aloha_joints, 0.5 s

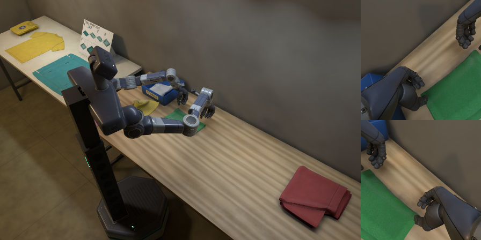R joints 17 77 -84 50 81 -69 11, 608 -78 874, -39 -1 -92, 85 39 -36, 23, tips 15 28 124, 21 66 125, 4 66 126, -13 66 122, -27 68 110. L joints 28 59 -66 75 48 -85 43, 560 117 874, -35 -17 -92, -93 -5 36, 23, tips 15 -28 124, 21 -66 125, 4 -66 125, -12 -66 122, -28 -69 109. Torso joints 575. Base. Camera -253 -1320 2305, 35 63 -69, 84 -53 -6
[0.487, 1.026, -1.144, 1.304, 0.837, -1.482, 0.753, 0.24, 0.015, -0.028, 0.124, 0.021, -0.066, 0.125, 0.004, -0.066, 0.125, -0.012, -0.066, 0.122, -0.028, -0.069, 0.109, 0.292, 1.336, -1.467, 0.872, 1.409, -1.203, 0.200, 0.24, 0.015, 0.028, 0.124, 0.021, 0.066, 0.125, 0.004, 0.066, 0.126, -0.013, 0.066, 0.122, -0.027, 0.068, 0.110, 0.575, 0.000, 0.000, 0.000]

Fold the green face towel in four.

[0.543, 1.006, -1.169, 1.486, 0.743, -1.500, 0.831, 0.24, 0.015, -0.028, 0.124, 0.021, -0.066, 0.125, 0.004, -0.066, 0.125, -0.013, -0.066, 0.121, -0.028, -0.069, 0.109, 0.422, 1.342, -1.474, 1.117, 1.328, -1.152, 0.316, 0.24, 0.015, 0.027, 0.125, 0.021, 0.066, 0.125, 0.004, 0.066, 0.126, -0.013, 0.066, 0.121, -0.027, 0.069, 0.110, 0.575, 0.000, 0.000, 0.000]
